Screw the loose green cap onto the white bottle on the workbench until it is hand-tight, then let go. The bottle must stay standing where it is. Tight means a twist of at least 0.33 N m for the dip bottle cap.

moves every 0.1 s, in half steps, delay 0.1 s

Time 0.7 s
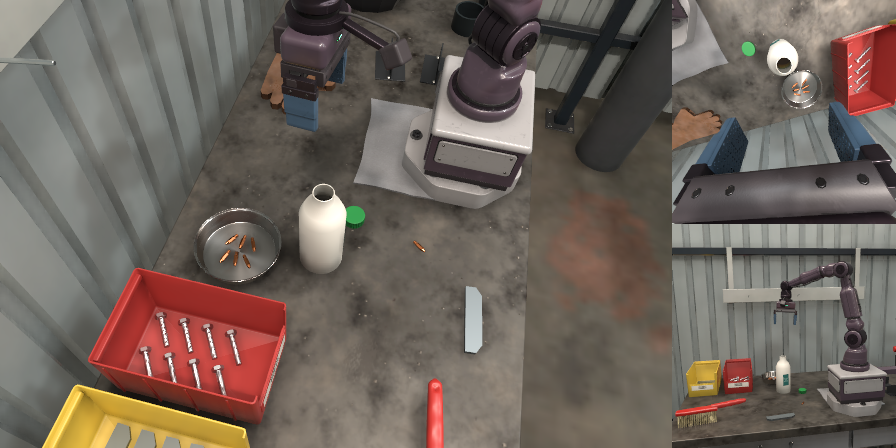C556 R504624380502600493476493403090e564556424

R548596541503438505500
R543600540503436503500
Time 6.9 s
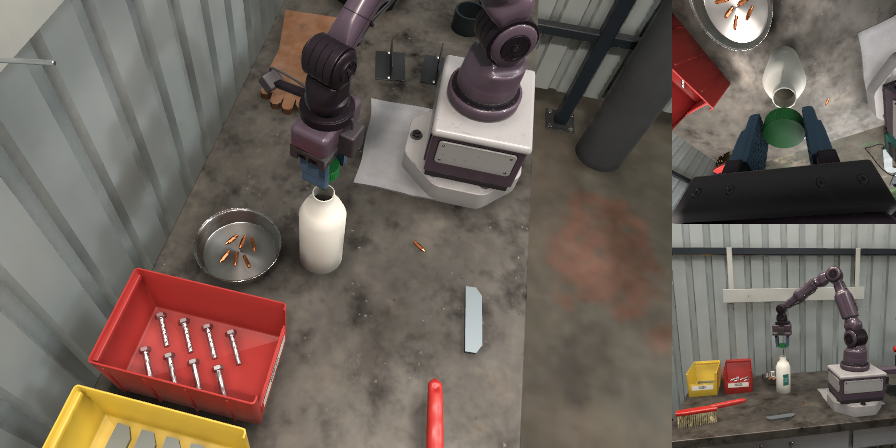C556 R505650373500600500551500586040e545562422

R500544500
R500536500
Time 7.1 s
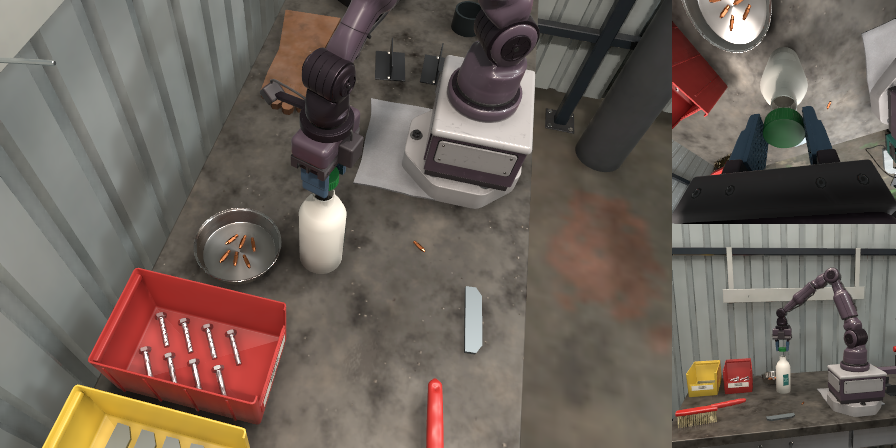C556 R505656373500600500551500586040e542563421

R500528500
R500524500
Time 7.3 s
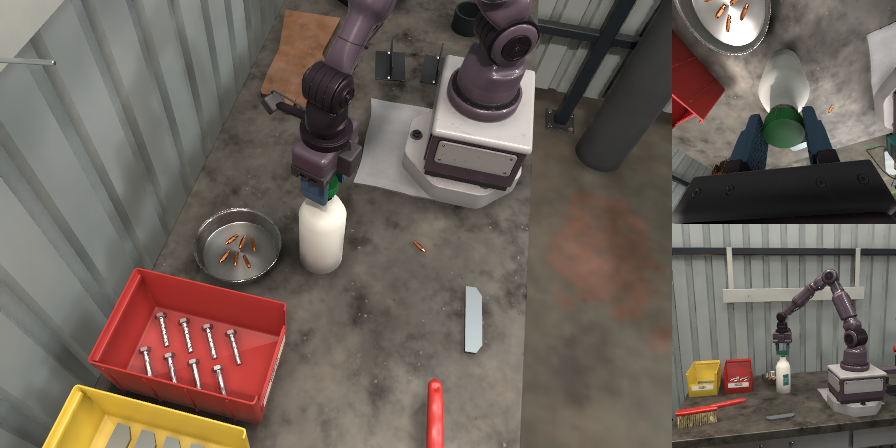C556 R505659373500600500551500586040e540564420

R500520500
R500514500
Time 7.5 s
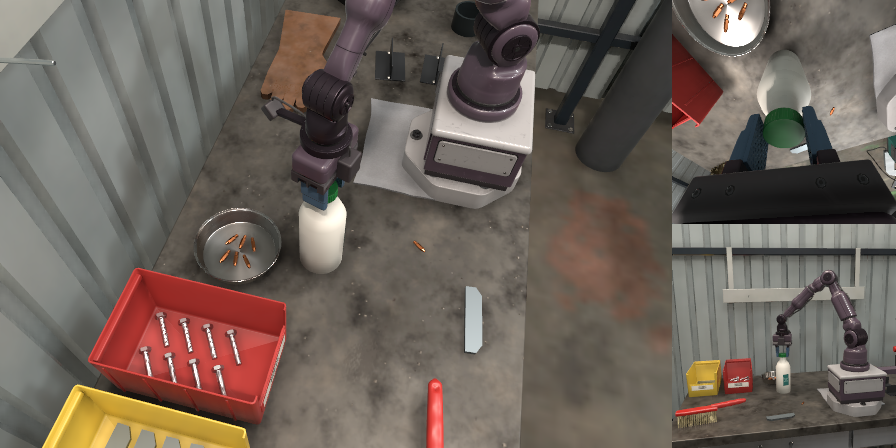C556 R505662373500600500551500586040e539565419

R500506500
R500502500
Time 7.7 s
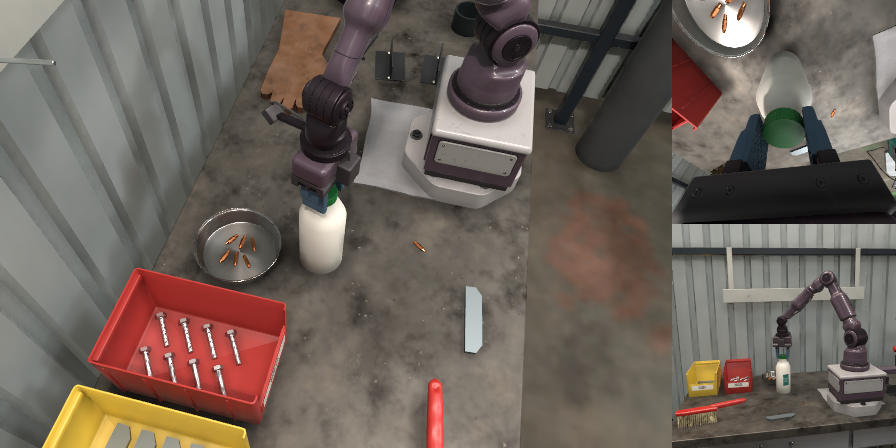C556 R505663373500600500551500586040e538566419

hold
hold
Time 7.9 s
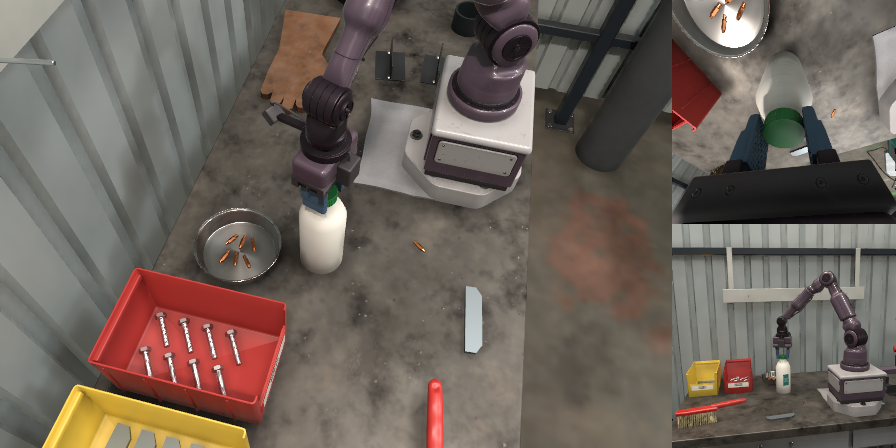C556 R505663373500600500551500586040e538566419

R500504500500520500500
R500510500500558500500
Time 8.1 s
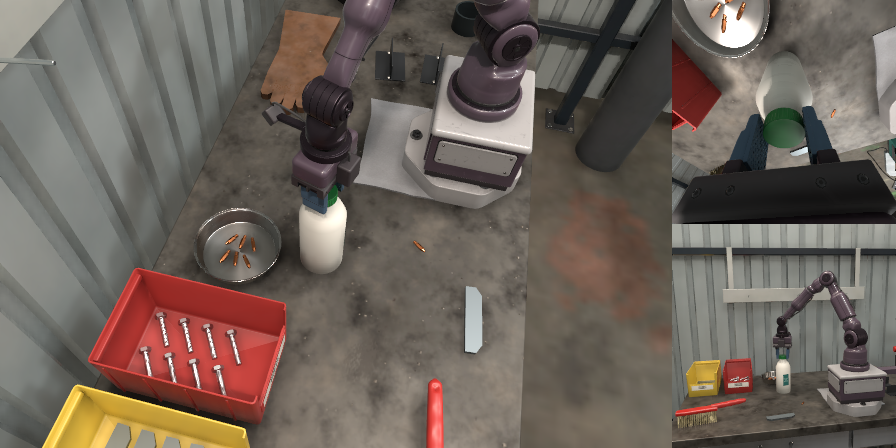C556 R505663373500600500552500585040e539565419

R500514500500584500500
R500518502500592500500
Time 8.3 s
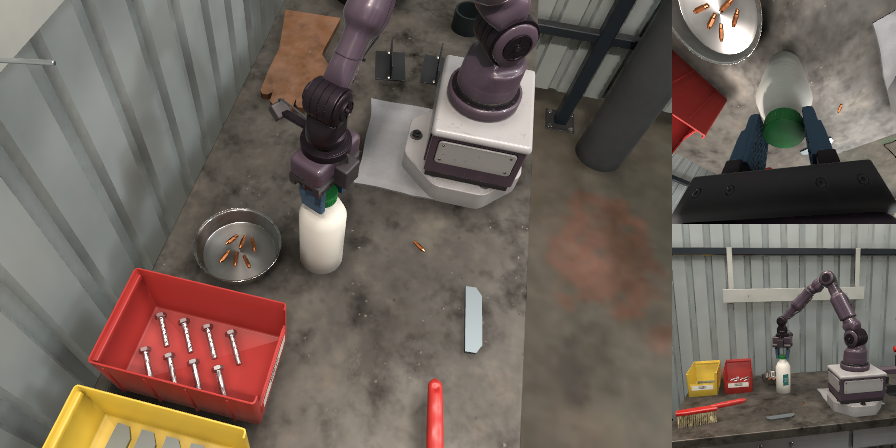C556 R505663373500600500573500569040e540565417

R500520502500592500500
R500522502500592500500
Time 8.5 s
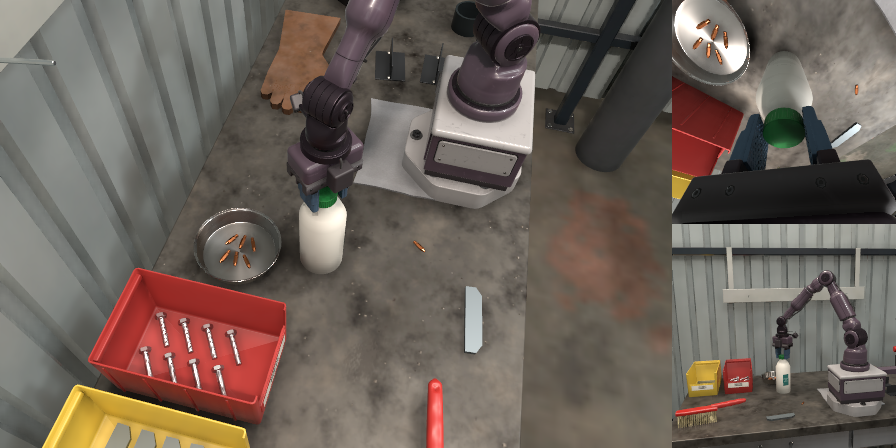C556 R505663373500600500592500540040e541565416

R500522502500594500500
R500524502500594500500
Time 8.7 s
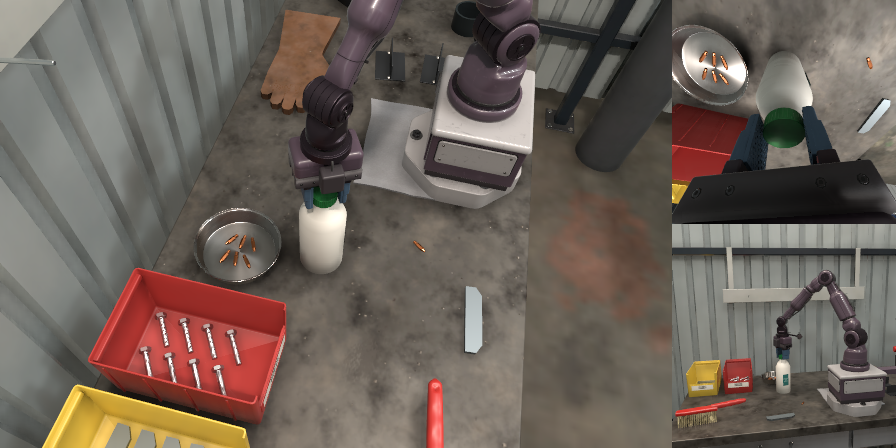C556 R505663373500600500600500506040e543564414

R500524502500594500500
R500524502500594500500
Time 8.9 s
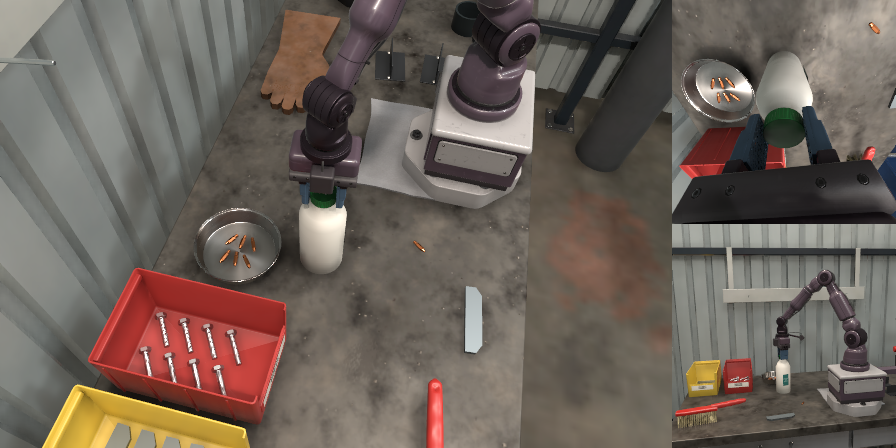C556 R505664373500600500596500472040e544564413

R500524502500592500500
R500526500500592500500
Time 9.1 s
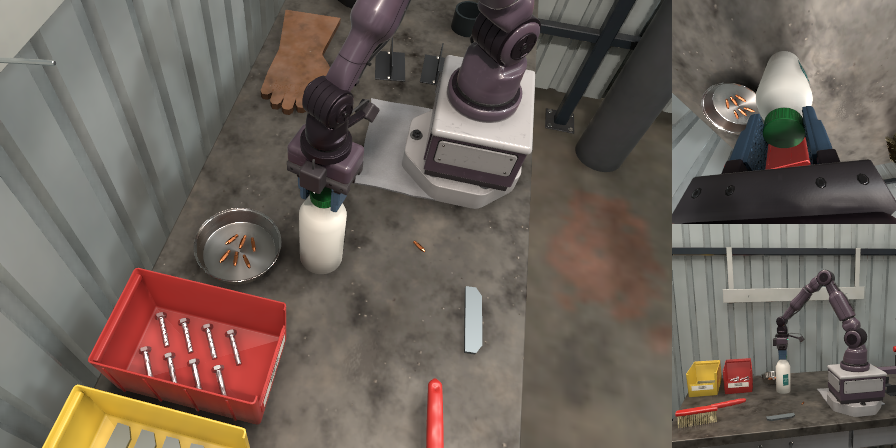C556 R505664373500600500580500440040e545564411

R500526500500594500500
R500524502500594500500
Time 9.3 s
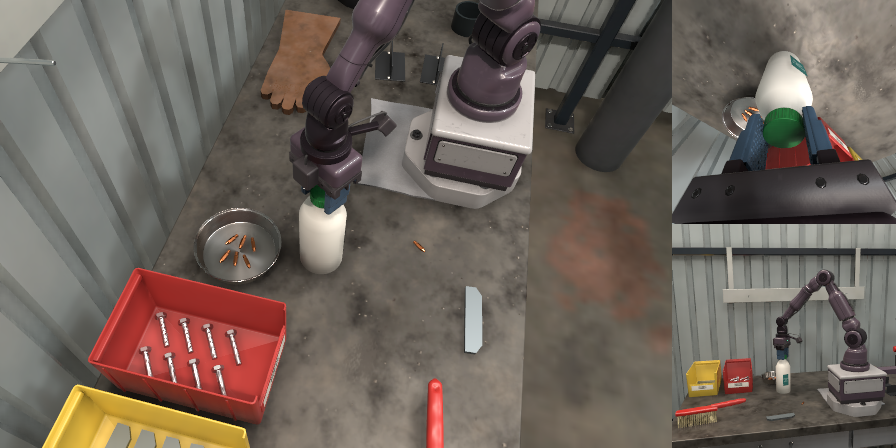C556 R505664373500600500555500417040e546564410

R500524502500592500500
R500524500500592500500
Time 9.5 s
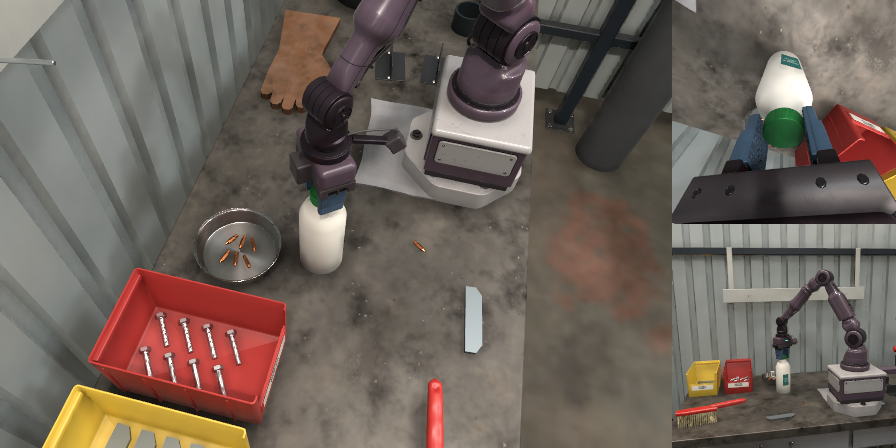C556 R505664373500600500523500403040e547564408

R500524500500594500500
R500524502500594500500
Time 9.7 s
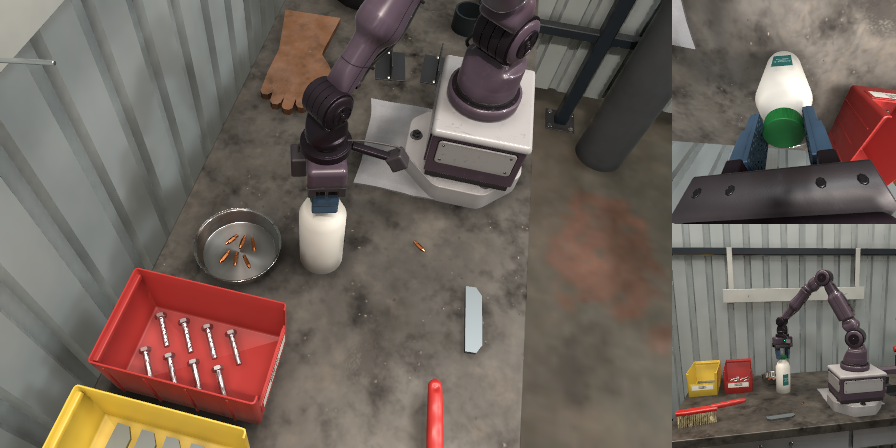C556 R505664373500600500489500401040e549564407

R500524502500594500500
R500524500500594500500
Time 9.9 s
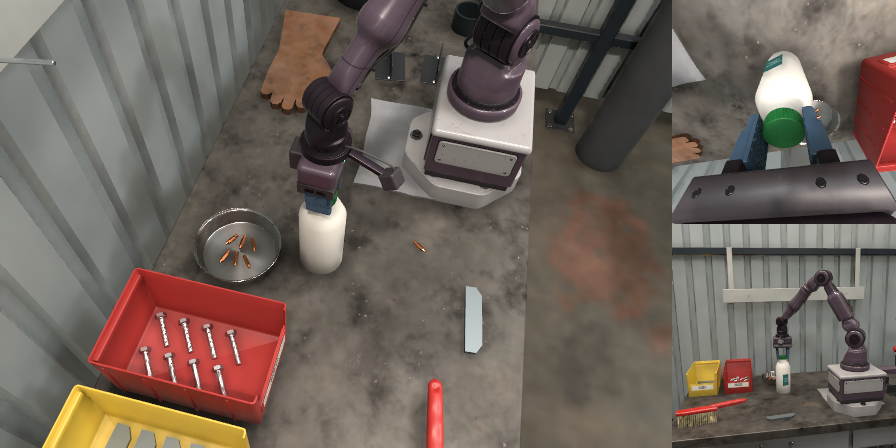C556 R505664373500600500455500411040e550564405

R500526500500592500500
R500526500500592500500
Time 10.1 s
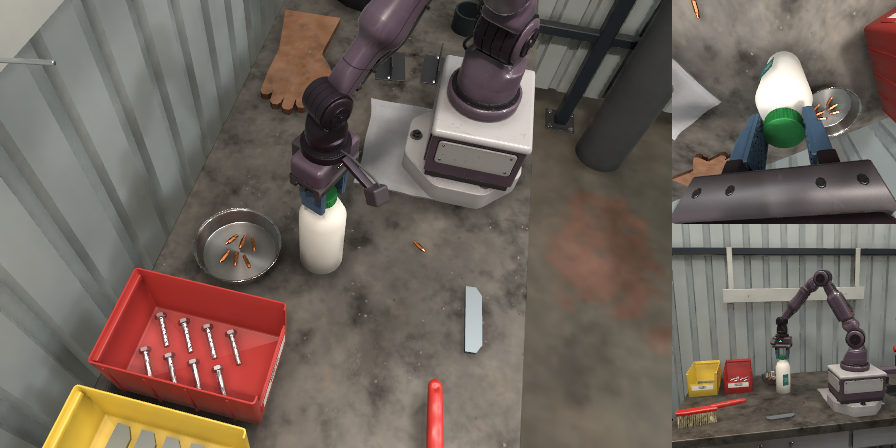C556 R505664373500600500427500431040e551564404

R500526502500594500500
R500524502500592500500
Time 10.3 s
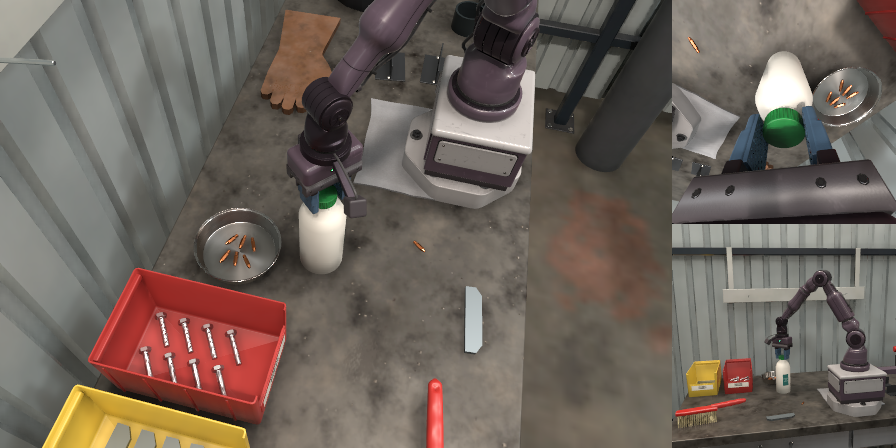C556 R505664373500600500408500460040e551565403

R500526502500576500500
R500528500500556500500
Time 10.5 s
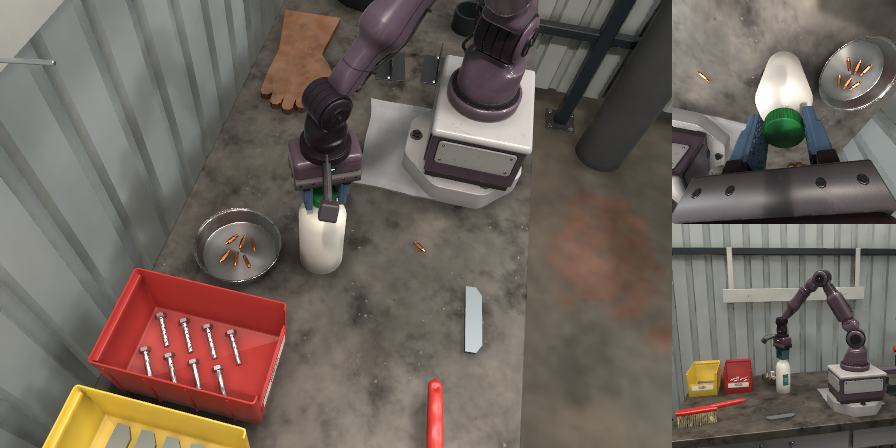C556 R505664373500600500400500492040e551565403

R500528502500560500500
R502526501500578502500
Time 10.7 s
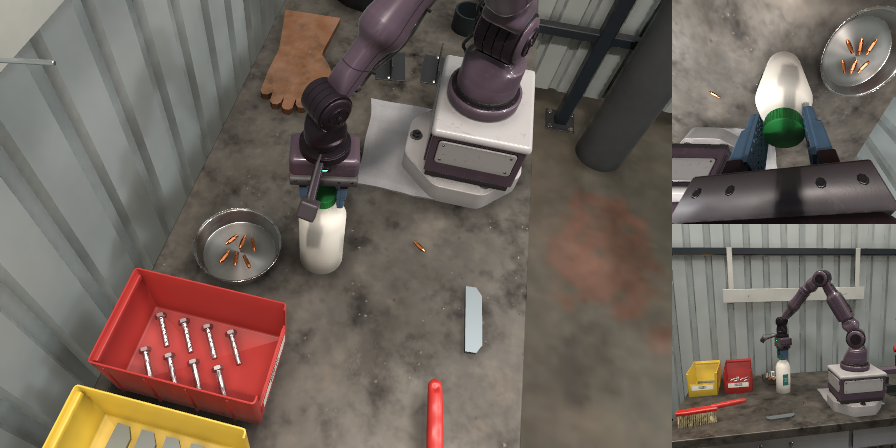C556 R505664373501600500401500512040e551565403

R501524504500576500500
R501524504500544500500
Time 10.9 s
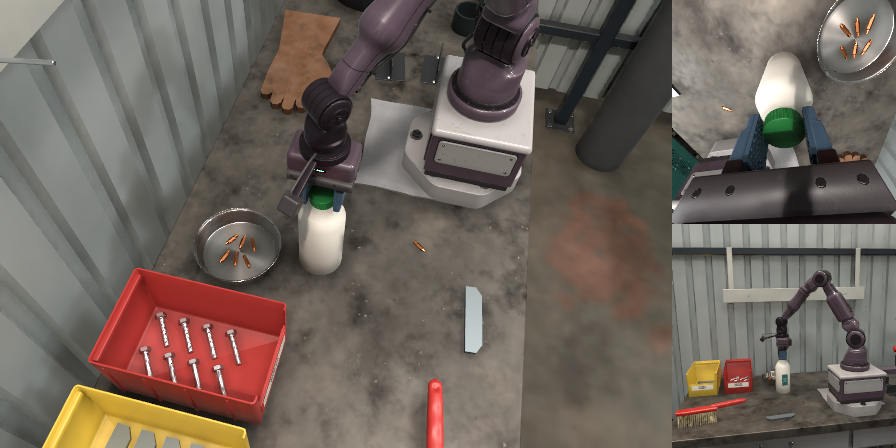C556 R505664372500600500408500540040e551565403

hold
hold
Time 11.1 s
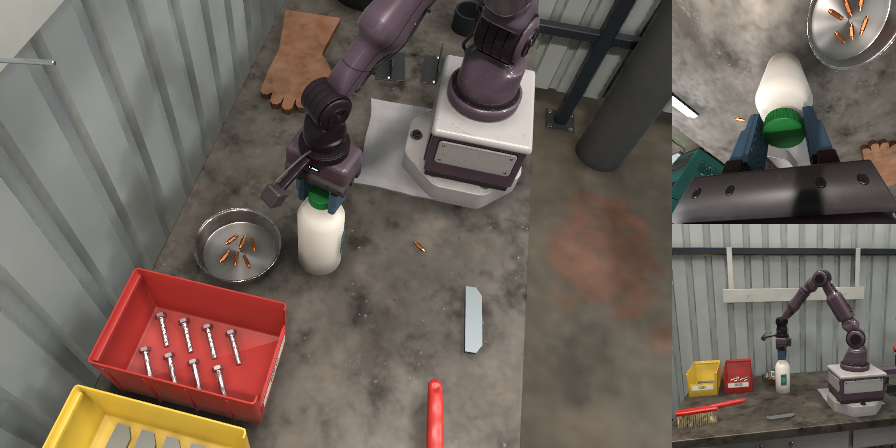C556 R504664372499600499413500550040e551565403

R502504501500502500510
R505508503502504500530
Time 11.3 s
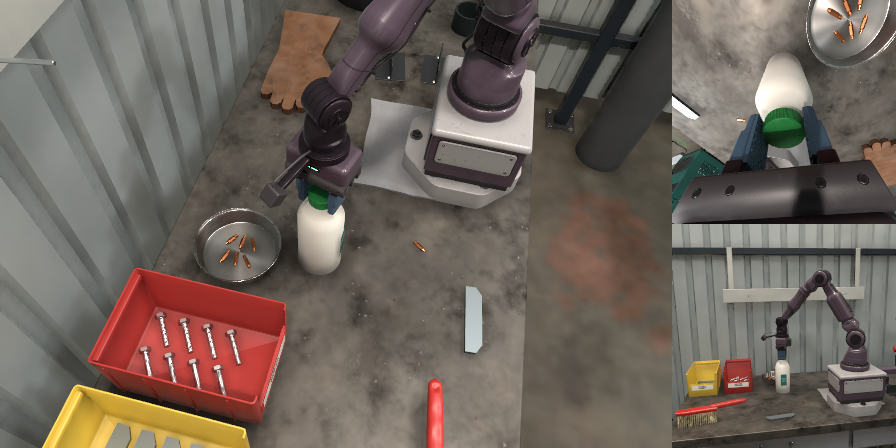C556 R504664373499600499413500550040e551565404

R503510503
hold
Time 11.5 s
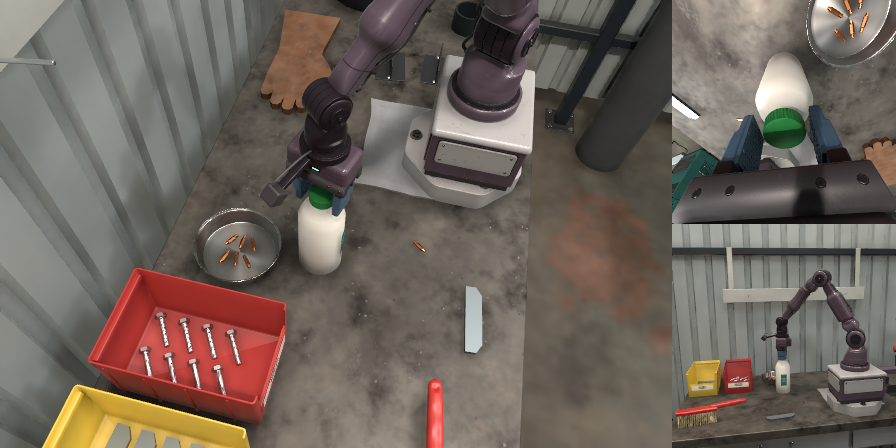C556 R505665373500600500414500551070e550565403

R500498500
R500494500500500500504
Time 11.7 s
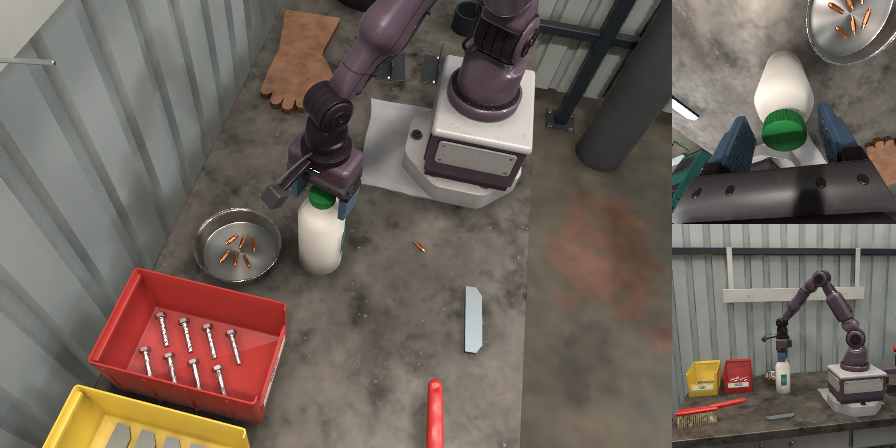C556 R505665373500600500414500551070e550565403

R500480500e502492516
R500462498498500500504e506486531
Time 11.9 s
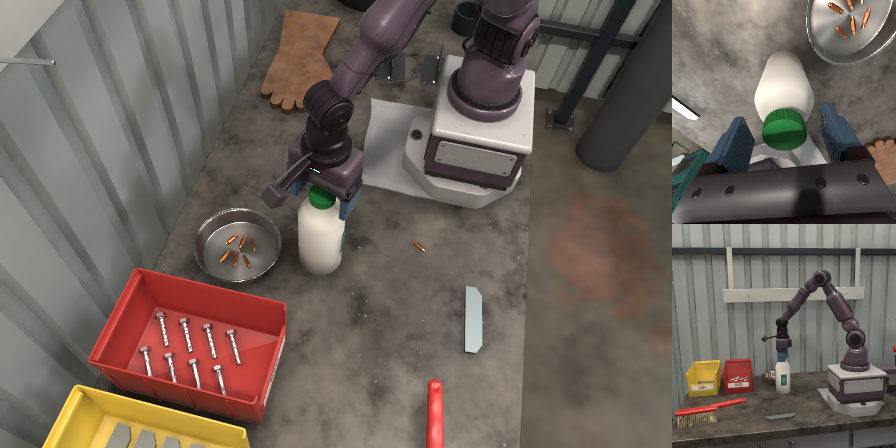C556 R505664373500600500414500551074e551564405

R498452499490500509500e519478543
R498448499482500519504e534472551
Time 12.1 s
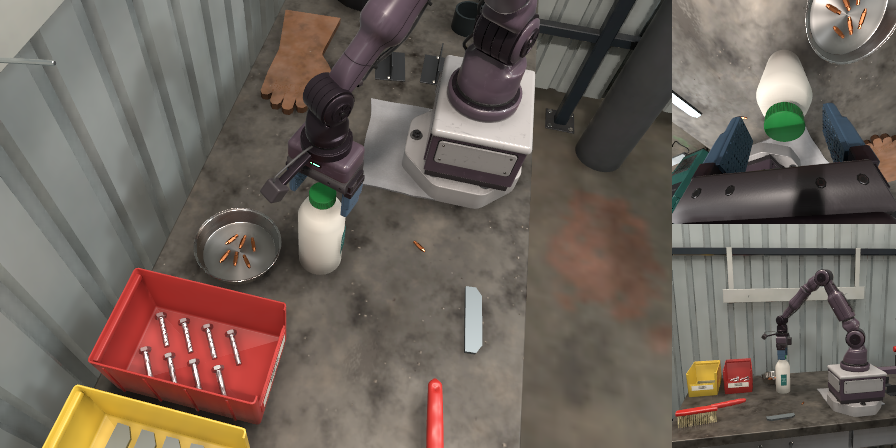C556 R505660373499600499414500551078e553562409

R497448497476500529500e542472557
R495450495472500534504e548474560
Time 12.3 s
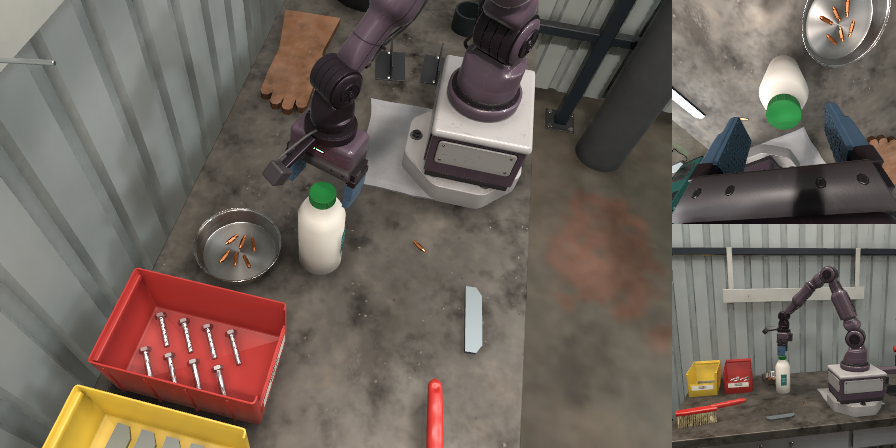C556 R504654373490599491414496551082e557559416

R495450497470500537500
R497450497470500537504
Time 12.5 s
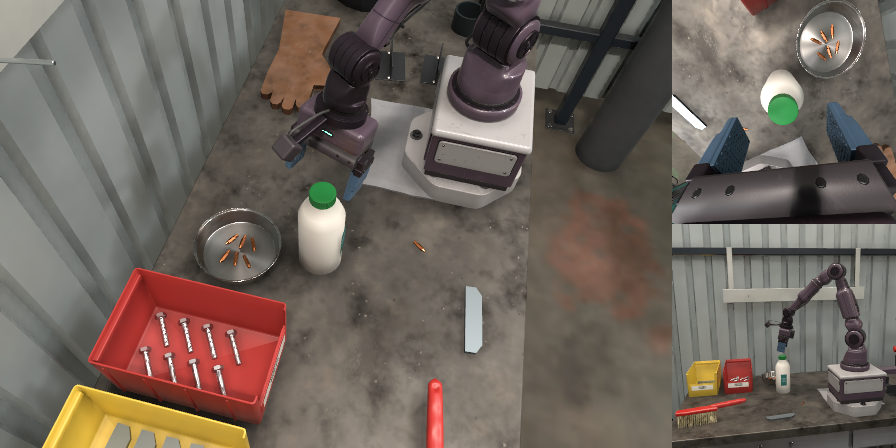C556 R504648372476595480415490552086e563556422

R499450496470500535500
R500450498470500535504
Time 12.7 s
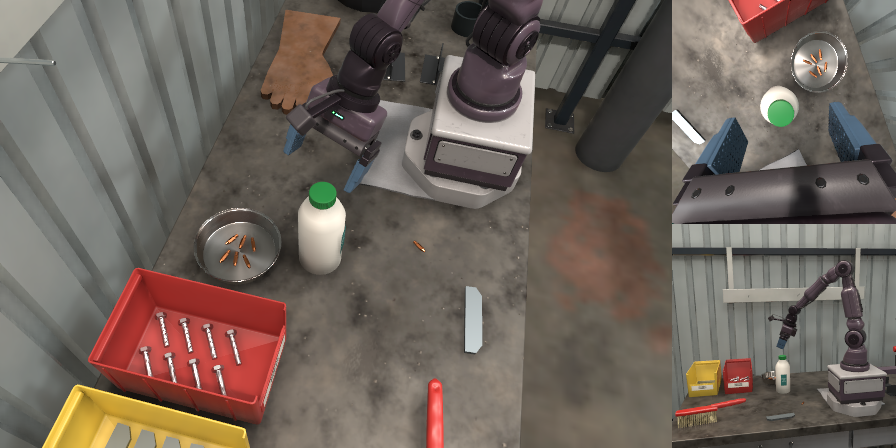C556 R504643372463588469417484554090e569555427

R500456502473500532500
R500464502478500526500
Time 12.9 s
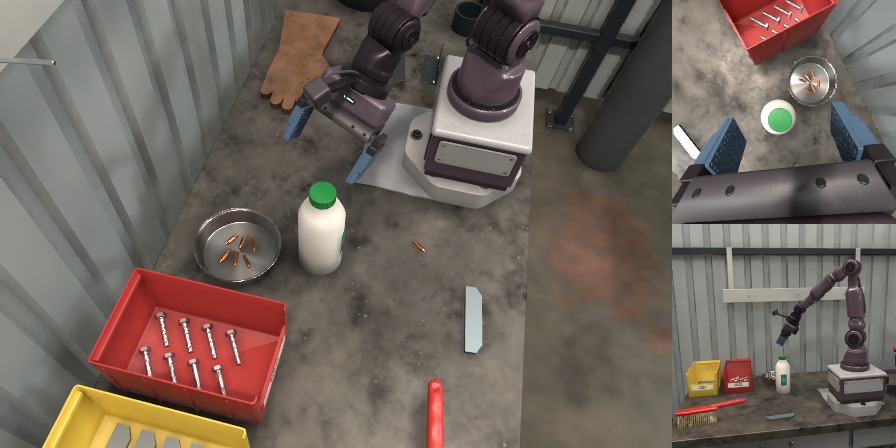C556 R504637372452578460420479556094e575555431

R500480502487500516500
hold
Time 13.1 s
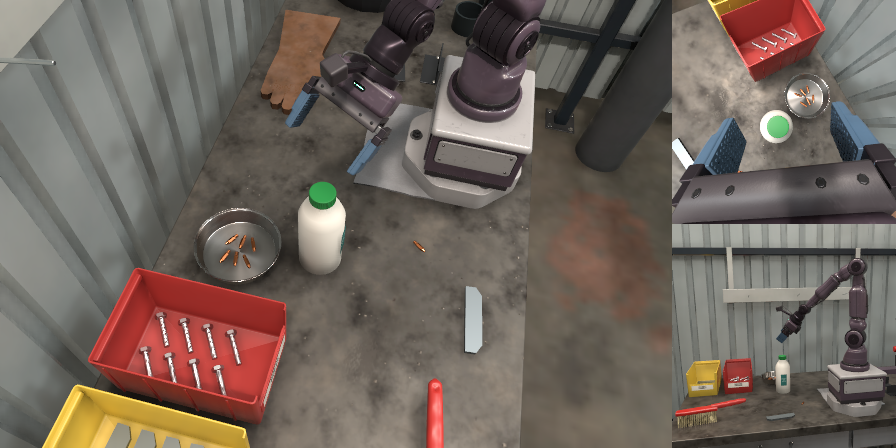C556 R504634372445570455422476557094e577555433

R500500500
hold
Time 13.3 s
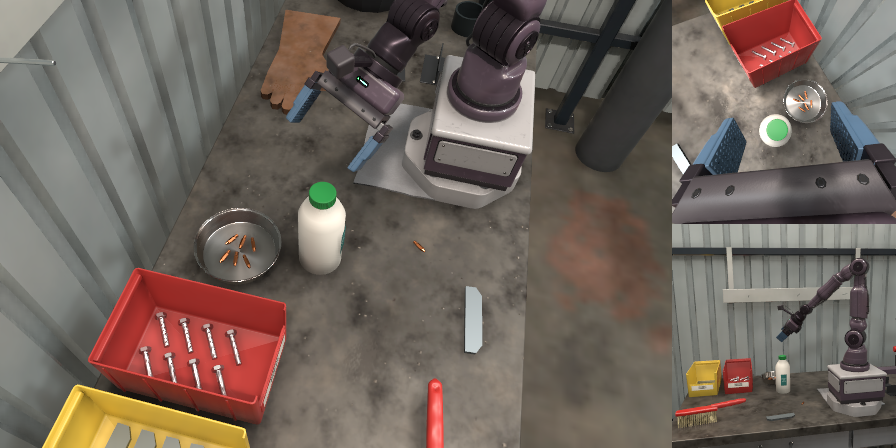C556 R504634372445570454422476558094e577555433

hold
hold
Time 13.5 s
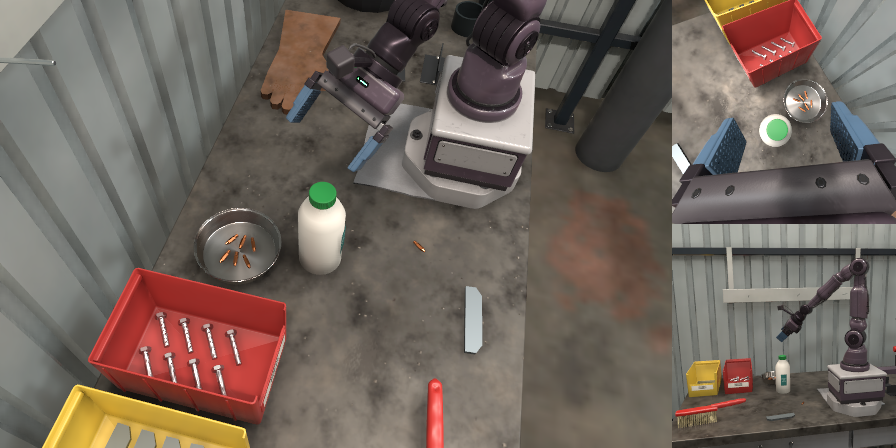C556 R504634372445570454422476558094e577555433

hold
hold
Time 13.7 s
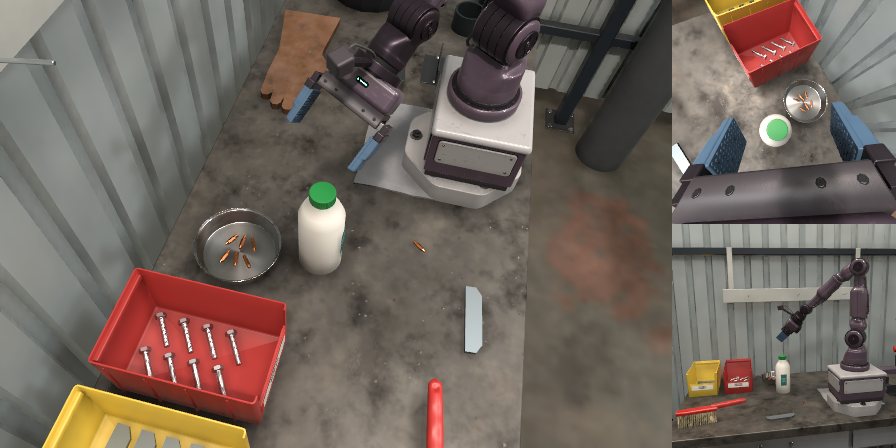C556 R504634372445570454422476558094e577555433

hold
hold
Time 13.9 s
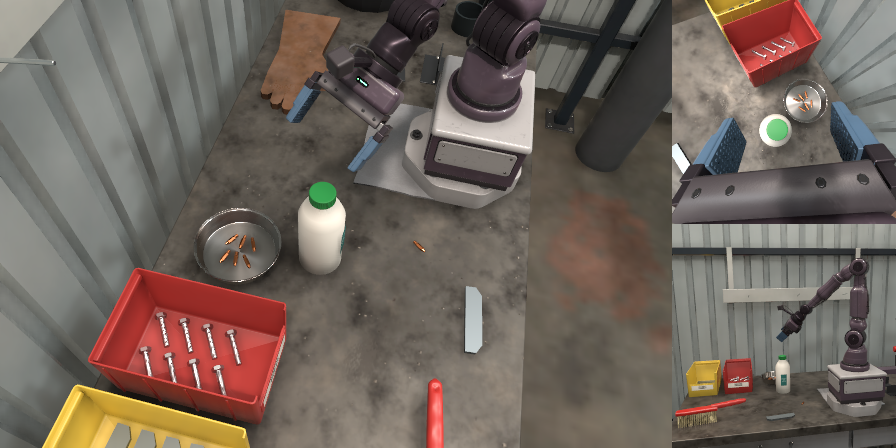C556 R504634372445570454422476558094e577555433

done
